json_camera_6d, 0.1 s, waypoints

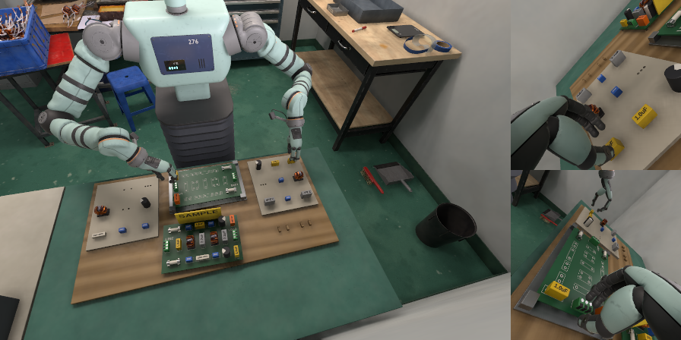R -302 30 798, -3 61 79, 99 11 -5, 19, tips 13 23 105, 20 55 105, 6 55 105. L 139 -59 908, -5 60 80, -24 -79 57, 22, tips 13 -22 104, 20 -57 105, 5 -57 105. Base. Camera 757, 5 -60 -80
{"right": {"position": [-0.302, 0.030, 0.798], "rotation": [0.118, -0.787, 0.606, 0.993, 0.111, -0.049], "gripper": 0.019, "thumb": [0.013, 0.023, 0.105], "index": [0.020, 0.055, 0.105], "middle": [0.006, 0.055, 0.105]}, "left": {"position": [0.139, -0.059, 0.908], "rotation": [-0.971, 0.159, -0.181, -0.235, -0.787, 0.571], "gripper": 0.022, "thumb": [0.013, -0.022, 0.104], "index": [0.020, -0.057, 0.105], "middle": [0.005, -0.057, 0.105]}, "base": [0.000, 0.000, 0.000]}

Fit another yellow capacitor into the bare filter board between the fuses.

{"right": {"position": [-0.330, 0.097, 0.751], "rotation": [0.714, -0.539, 0.447, 0.698, 0.589, -0.407], "gripper": 0.019, "thumb": [0.013, 0.024, 0.105], "index": [0.020, 0.055, 0.105], "middle": [0.005, 0.056, 0.105]}, "left": {"position": [0.148, -0.057, 0.913], "rotation": [-0.968, 0.170, -0.185, -0.247, -0.786, 0.567], "gripper": 0.021, "thumb": [0.013, -0.022, 0.104], "index": [0.020, -0.057, 0.106], "middle": [0.005, -0.057, 0.105]}, "base": [0.000, 0.001, 0.001]}
